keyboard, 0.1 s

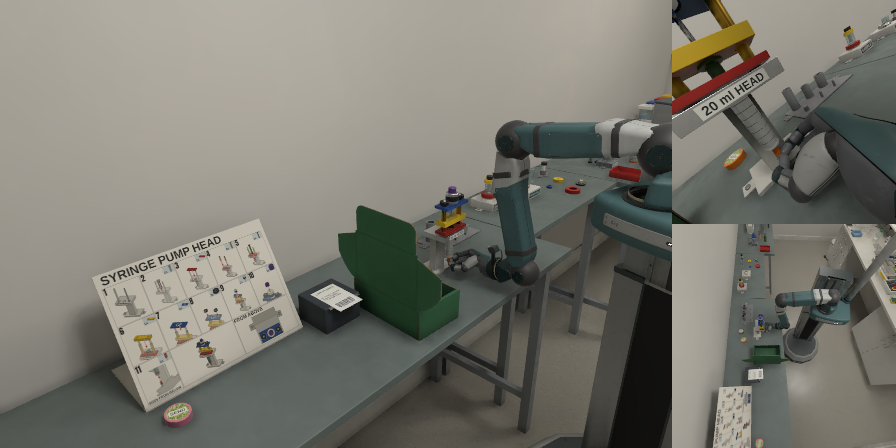R 299 730 1368, -94 29 18, 19 0 98, 0, tips 17 40 105, 19 52 108, 6 45 63. Base. Camera 763, -2 39 92, 100 4 0

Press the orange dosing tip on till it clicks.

> thumb -3 -12 8 index -3 11 10
